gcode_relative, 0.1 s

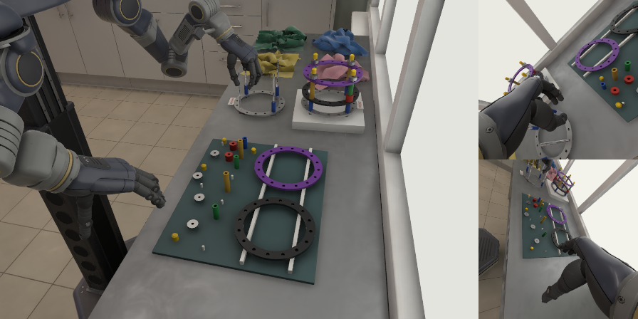R 366 -374 217, 0 0 -100, 57 82 0, 96, tips 15 -12 123, 21 106 124, 4 106 125, -13 107 122, -28 104 102. L 425 239 155, 1 0 -100, -99 14 -1, 27, tips 15 -26 124, 24 -68 126, 6 -68 125, -10 -40 66, -21 -39 60. Base. Camera 675 -721 641, -22 76 -62, 97 24 -4

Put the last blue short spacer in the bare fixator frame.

T1 G91 G1 X0.0 Y-0.4 Z-0.1
T2 G91 G1 X4.6 Y-21.3 Z-8.5 A-0.1 B0.1 C-3.3 S27.0
